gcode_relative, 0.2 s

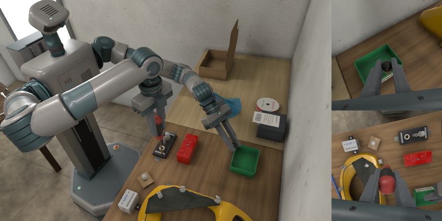R 631 -100 299, 1 0 -100, 21 98 0, 29. L 852 100 106, 68 -25 -68, -33 -94 1, 22. Base. Camera 978 -520 875, -43 60 -67, 85 52 -9

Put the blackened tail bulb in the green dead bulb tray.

T1 G91 G1 X0.2 Y-0.4 Z-0.1 A0.0 B0.0 C0.0 S18.7
T2 G91 G1 X21.9 Y7.9 Z-1.0 A0.4 B-0.1 C4.6 S0.4
